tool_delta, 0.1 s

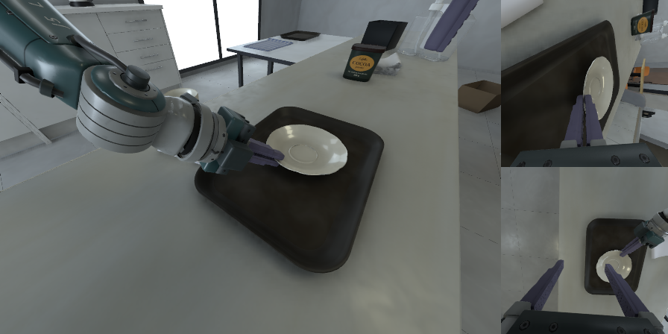R 162 15 109, 0 100 0, -76 0 65, 80. L 46 213 228, 70 61 39, 53 -79 30, 4. Camera 240, 0 72 69, 100 0 0

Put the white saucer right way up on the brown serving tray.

R500500500 L500499500500500500512
